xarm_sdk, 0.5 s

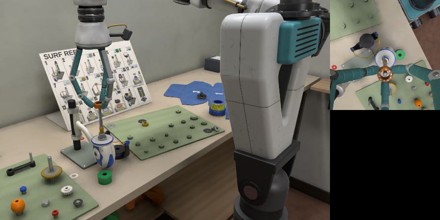R 402 155 206, 0 0 -100, -49 87 0, 23, tips 0 -18 199, 16 9 200, -15 9 200. Camera -204 550 486, 63 -67 -39, -73 -69 1
arm.set_servo_cartesian([401.6, 154.7, 206.0, -180.0, 0.3, -150.5])
arm.set_gripper_position(111)
arm.move_thumb(0.0, -18.0, 199.2)
arm.move_index(16.0, 9.3, 199.5)
arm.move_middle(-14.7, 8.6, 199.6)

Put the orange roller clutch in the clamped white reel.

arm.set_servo_cartesian([401.5, 154.9, 133.8, -180.0, 0.2, -150.5])
arm.set_gripper_position(39)
arm.move_thumb(0.0, -10.9, 197.2)
arm.move_index(6.7, 3.8, 196.3)
arm.move_middle(-6.3, 3.4, 196.5)
